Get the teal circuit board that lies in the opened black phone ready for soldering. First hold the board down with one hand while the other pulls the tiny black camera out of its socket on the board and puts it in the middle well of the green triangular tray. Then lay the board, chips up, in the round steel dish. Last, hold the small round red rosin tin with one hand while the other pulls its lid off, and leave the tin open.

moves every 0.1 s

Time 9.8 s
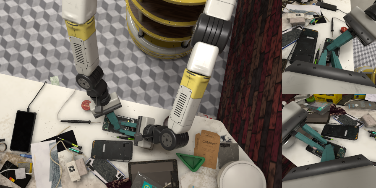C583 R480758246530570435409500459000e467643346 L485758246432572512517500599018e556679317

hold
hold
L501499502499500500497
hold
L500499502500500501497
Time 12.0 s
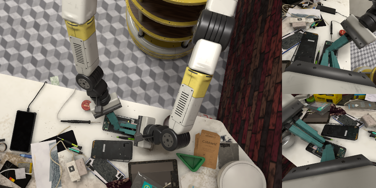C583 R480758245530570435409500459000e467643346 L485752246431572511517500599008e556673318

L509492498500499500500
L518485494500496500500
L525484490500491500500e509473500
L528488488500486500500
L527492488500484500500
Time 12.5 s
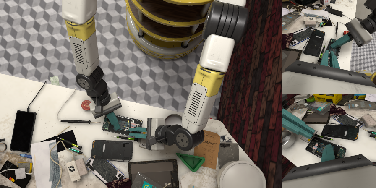C583 R480758245530570435409500459000e467643346 L496746241430572500501500600008e560660318

L524496488500483499500
L523499489500482499500
L523499489500482499500
L523499489500482500500
L523499489500482500500
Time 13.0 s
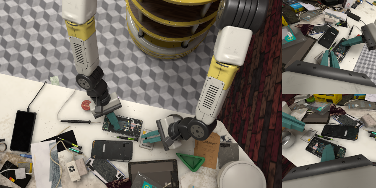C583 R480758245530570435409500459000e467643346 L508746234434572478467500595008e566647320

L524499489501482499500
L523499490501482499500
L523499490500482500500
L523499489500482500500
L524499489500483499500
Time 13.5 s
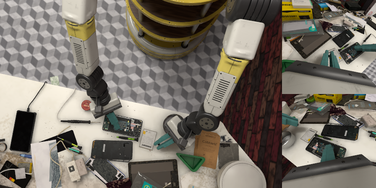C583 R480758245530570435409500459000e467643346 L521746228446573458438499578008e570639322

L524498490500483499500e499494503
L524499491500482499500
L524500491500482499500
L525499490500482500500
L525499490500482500500
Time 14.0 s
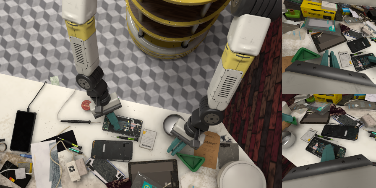C583 R480758245530570435409500459000e467643346 L534746222463574443415499553008e572635324

L525499491500482499500
L526500491500482499500
L529503490500483499500
L532506489500485499500
L529507490500490500500
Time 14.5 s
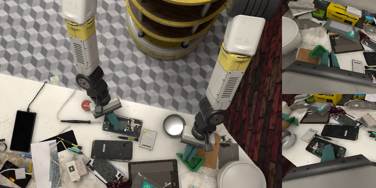C583 R480758245530570435409500459000e467643346 L550748215483574435403500525008e569636324

L521507493
L512504497
L504501500
hold
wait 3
L500500502
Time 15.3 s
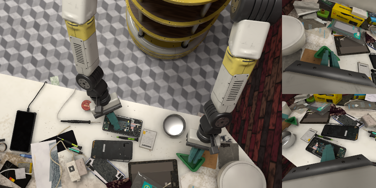C583 R480758245530570435409500459000e467643346 L554749213484574435403500524008e572638322

L499501503
hold
L499500502500499500500
hold
hold
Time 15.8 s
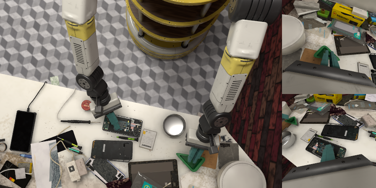C583 R480758245530570435409500459000e467643346 L554749214485574435403500523008e571638322

L500506498
L500512495
L500513495
L500511498
L500510500
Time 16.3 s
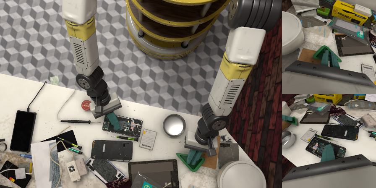C583 R480758245530570435409500459000e467643346 L554755211485574435403500523008e572644320

L500508501
L501506502
L500504502499499500504
hold
L500501502
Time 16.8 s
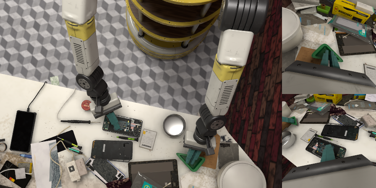C583 R480758245530570435409500459000e467643346 L553758211485574434402500522008e567647320

hold
hold
hold
hold
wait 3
R501496503 L500491502
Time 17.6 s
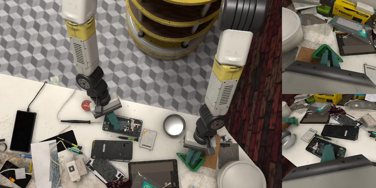C583 R480758245530570435409500459000e467643346 L554758211485574434402500522011e566647320

R501487504501500500540 L499481503500501499516
R498475506500500500540 L496471504500502499500
R492471512498500500540e501478510 L490468508500504500500e551482501
R480478521495499498540e484486517 L474476516500509500500
R469490529493499496540 L458490523501514499500
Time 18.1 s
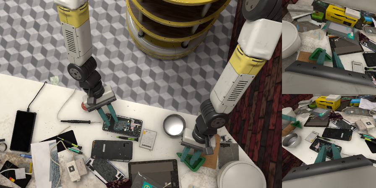C583 R474747252531567432409500458034e465634352 L545745215479574436405501532027e580637322

R462497533491500495527 L448500527501517499500
R464498532490499495500 L456501525501517499500
R464497532490499496500 L463502523501518499500
R464498532490499496500 L472502518501518500500
R464497532490499495500 L478501514501518500500
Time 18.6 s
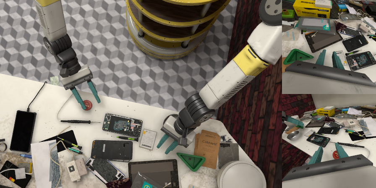C583 R453747269537551422410500457050e446636365 L524746226462576447420503561027e594643320

R465500532491499495500 L482500512501519500500
R472511526493500496500 L484499511501519500500
R480521519495500498500 L485499510501519499500
R490524510497500499500 L485499510500519499500
R497520504 L485499510500518500500
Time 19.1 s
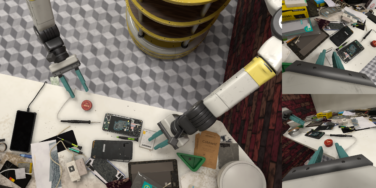C583 R442755279539541418410500457050e434648373 L515746231449578464446503584027e608662316

R501511500 L486499510501518499500
L486500510501519499500
L486500510500519499500
L487500511500518499500
L486499511501518499500
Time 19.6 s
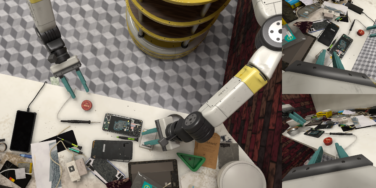C583 R442757279539541418410500457050e434651372 L508746236441580485478502597027e603675314

L486500511501518499500
L485501511501519499500
L484503512500518499500
L480506515500517499500
L477509516501516499500
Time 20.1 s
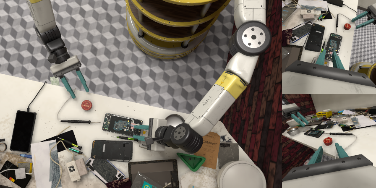C583 R442757279539541418410500457050e434651372 L498748242441581506512501599027e586682313

L478511514500510499500
L483511511500504500500
L492506506500501500500
hold
hold
hold
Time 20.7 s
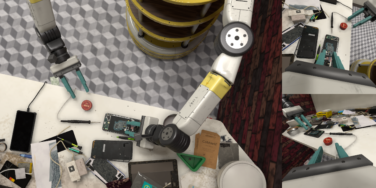C583 R441757279539541418410500457050e434651372 L491752245442581511518500598027e576686314

hold
hold
L502498501
hold
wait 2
L497504503
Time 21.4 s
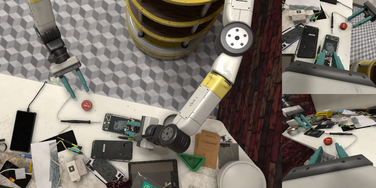C583 R442757279539541418410500457050e434651372 L491752245442581511518500598027e576686314

L493509504
L493509504
L496507503
L499506503
L501504502
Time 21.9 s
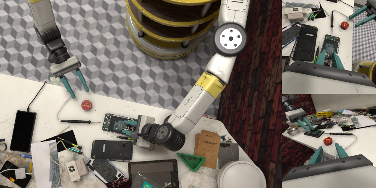C583 R442757279539541418410500457050e434651372 L488757246442581511518500598027e572688314

L501503502
L501503502
hold
hold
L501499502500500500497
hold
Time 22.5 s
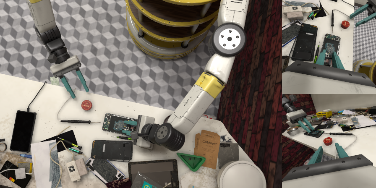C583 R442757279539541418410500457050e434651372 L488758246442581511518500598027e571689314

hold
hold
L501499502500500500497
hold
L501499502500500500497
